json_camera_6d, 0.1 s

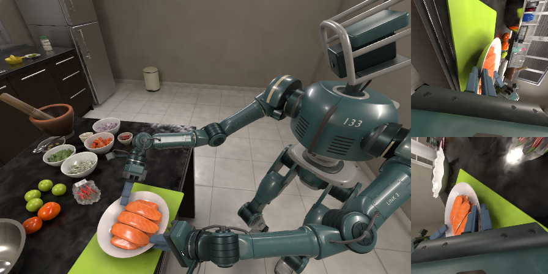R -270 212 632, -20 94 -28, -50 15 85, 7. L -137 288 526, -86 20 48, -37 -88 -29, 9. Camera 595, 2 -79 -61
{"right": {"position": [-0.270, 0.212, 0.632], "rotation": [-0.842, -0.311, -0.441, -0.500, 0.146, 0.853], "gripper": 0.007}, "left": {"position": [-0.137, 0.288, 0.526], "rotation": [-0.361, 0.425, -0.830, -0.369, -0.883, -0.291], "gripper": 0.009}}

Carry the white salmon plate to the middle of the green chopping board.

{"right": {"position": [-0.271, 0.222, 0.640], "rotation": [-0.833, -0.316, -0.454, -0.506, 0.107, 0.856], "gripper": 0.000}, "left": {"position": [-0.137, 0.292, 0.529], "rotation": [-0.349, 0.435, -0.830, -0.351, -0.882, -0.315], "gripper": 0.000}}
